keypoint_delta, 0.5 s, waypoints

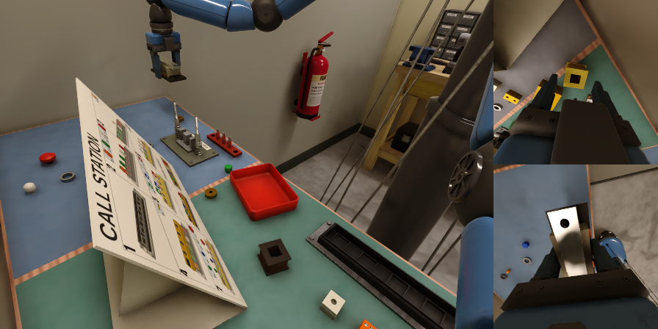R -252 283 879, 0 100 0, 76 0 65, 58. L 63 377 -150, 0 100 0, -99 0 16, 68. Base. Camera 440, 3 60 80, 100 -5 0

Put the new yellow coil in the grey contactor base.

R501498500507500506492500493 L500539503542501491463500505 B500500500
